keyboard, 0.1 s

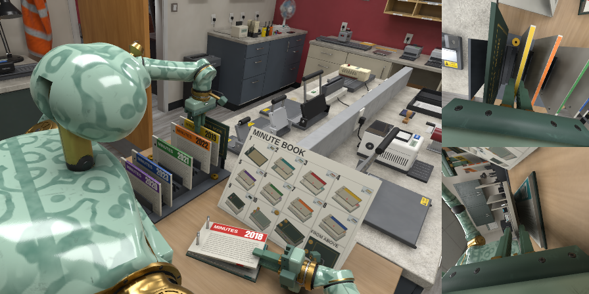R 155 662 555, -85 18 50, 16 98 -7, 16. L -37 515 988, -1 100 0, -65 0 -76, 7. Base. Camera 715, 4 51 86, 100 -8 0

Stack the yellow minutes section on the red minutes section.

R> d3 s2 z5 L> r5 x7
